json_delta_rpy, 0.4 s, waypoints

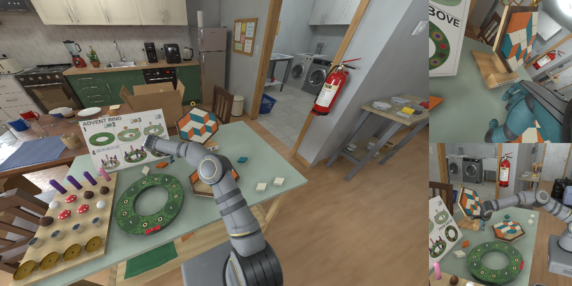R 609 100 887, 1 0 -100, 45 -89 1, 27, tips 13 12 91, 13 67 92, 5 37 62. Base. Camera 20 125 1450, 72 -29 -63, -38 -93 0

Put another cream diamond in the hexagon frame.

{"arm": {"position": {"x": 0.1, "y": 1.5, "z": -0.2}, "rotation": {"roll": -0.1, "pitch": 0.0, "yaw": 0.0}, "thumb": {"thumb_x": -0.1, "thumb_y": -0.1, "thumb_z": 0.1}, "index": {"index_x": -0.1, "index_y": 0.2, "index_z": 0.0}, "middle": {"middle_x": 0.0, "middle_y": 0.0, "middle_z": 0.1}}, "base": {"forward": 15.6, "left": 111.5, "turn_left": 0.0}}
